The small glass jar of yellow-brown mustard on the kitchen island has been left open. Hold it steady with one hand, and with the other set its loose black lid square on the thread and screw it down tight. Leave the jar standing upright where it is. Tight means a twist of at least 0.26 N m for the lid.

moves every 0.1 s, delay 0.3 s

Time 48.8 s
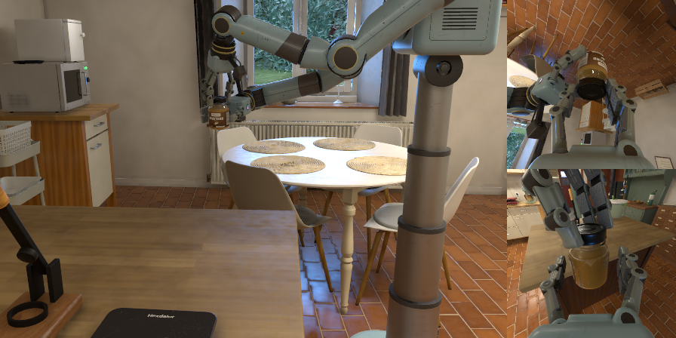C515 R475548583452516414413497549086e578514637 L477535584486591539414508449049e561504548

R508498511 L496500490
R512496520 L495501482500498500500
R516494528 L494503475500496500500
R517494528 L496505469499493501500
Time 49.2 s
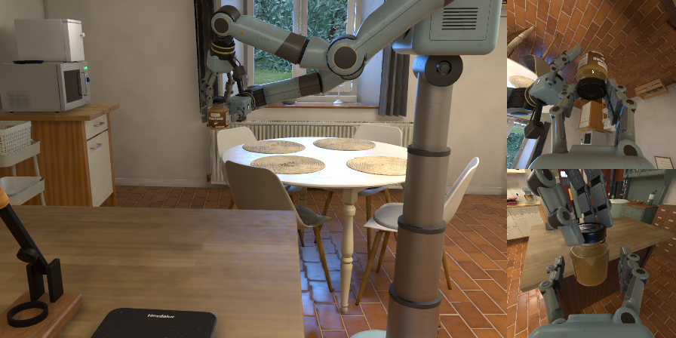C515 R476548585452516414413498549086e581516638 L476535582486591539414508449049e560504546

R514495522 L500507464499491500500
R509497514 L503508461499490500500
L503509460499490500500
L503510461499490500500
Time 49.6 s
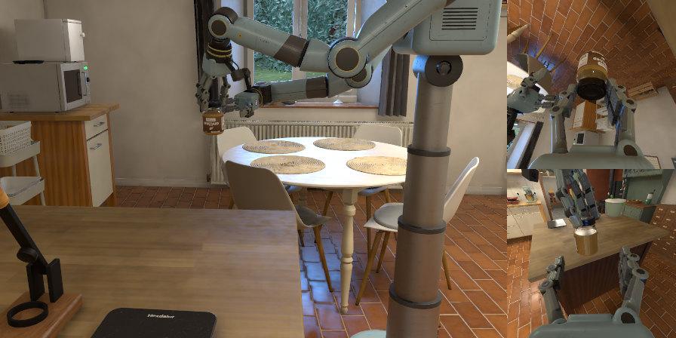C515 R483546597451516414413497549086e589522644 L474538569482591536420508441049e561507539

L504510462499490499500
R501499500 L504509461499490499500
L504508461499490500500
L505509461499490500500
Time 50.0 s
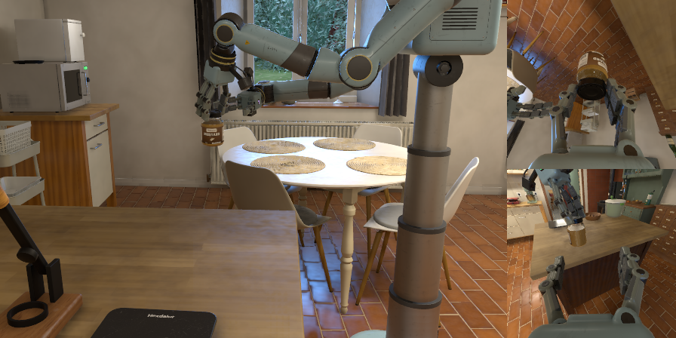C515 R483546598452516414413498549086e590523645 L475543552477592532430507429049e565512528

L505509462499490500500
L504509461499490500500
L504509461499490500500
L504509461498490500500
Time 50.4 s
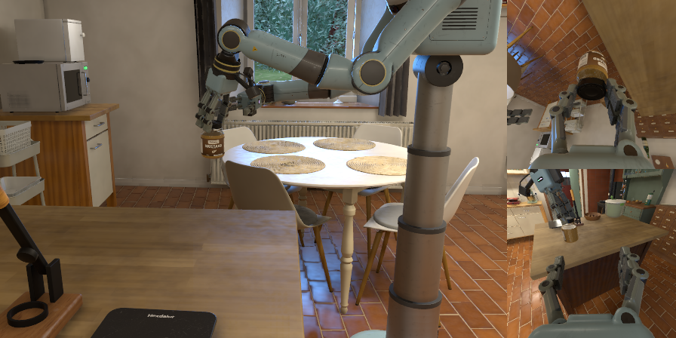C515 R484546598452516414413498549086e590523645 L477547535473592527442507419049e570515517

L504509462498489500500
L504509462499489500500
L505509461499490500500
L505509461499490499500
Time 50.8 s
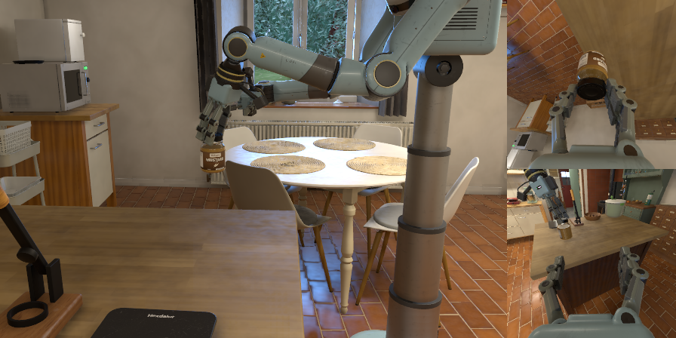C515 R484546598452516414413498549086e590523645 L478552518469593521455505411049e574516506

L504509461499490499500
L504509461499490500500
L505509462499490500500
L505508462498490500500
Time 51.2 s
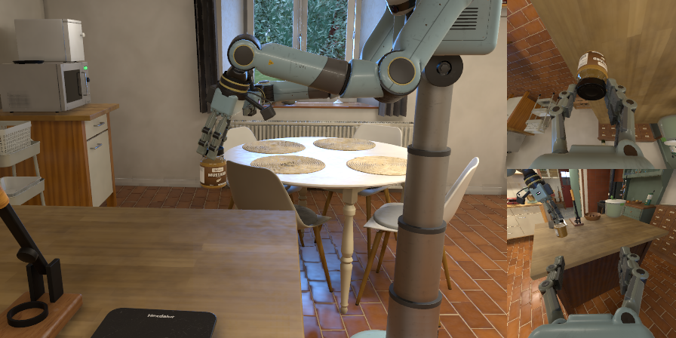C515 R484545598452516414413498549086e590523645 L480557501468593515469505405049e577514496

L505508461498490500500
L505508461499489500500
L504509462499489500500
L504509461499490500500
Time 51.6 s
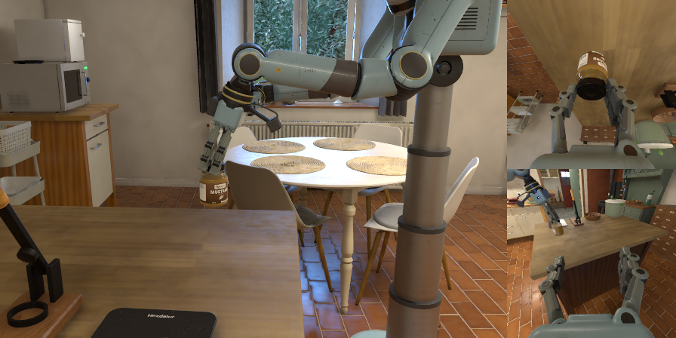C515 R484545598452516414413498549086e590523645 L482561484466594508484503401049e580512488

L505508461498490500500
L505510463498490500500
L505513464499490500500
L504517470499490500500
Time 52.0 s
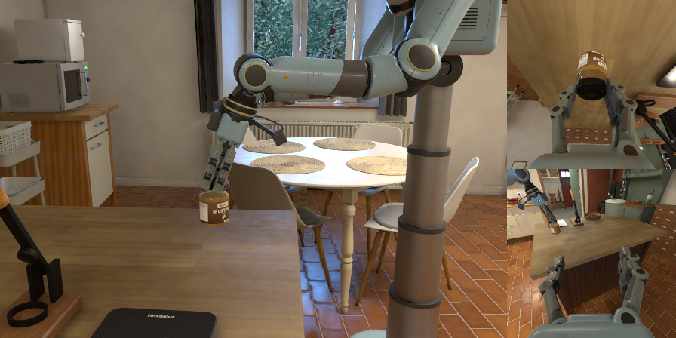C515 R483546598452516414413498549086e590523645 L483566467466594502500502400049e581509483

L503522479499492500500
L502522489499495500500
L501517496
L500513500
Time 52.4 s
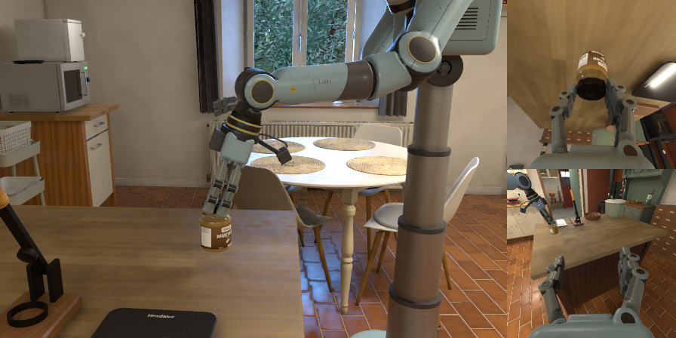C515 R484546598452516414413498549086e590523644 L485574454466594496514501401049e578506482

L500510501
L501506501
L501502500
hold
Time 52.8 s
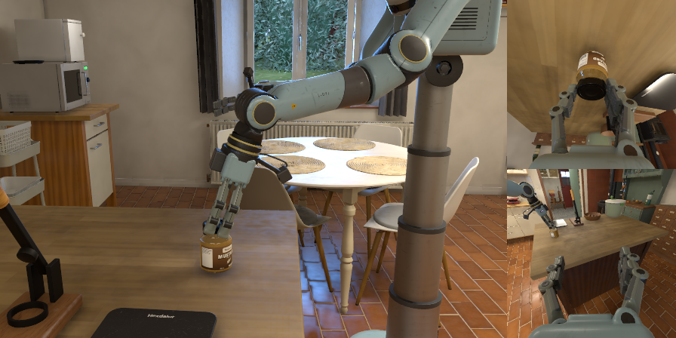C515 R484546598452516414413498549086e590523644 L485581452466594495516500401049e575505484

hold
hold
hold
L502502501500500500527
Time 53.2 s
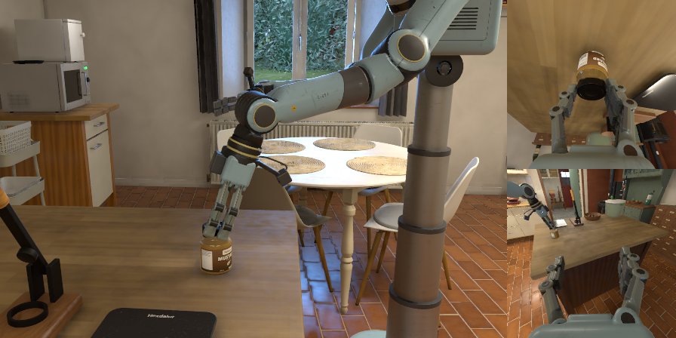C515 R484545598452515414413498549086e590523644 L484581452466594495516500401049e575505484

hold
hold
L500500500
hold
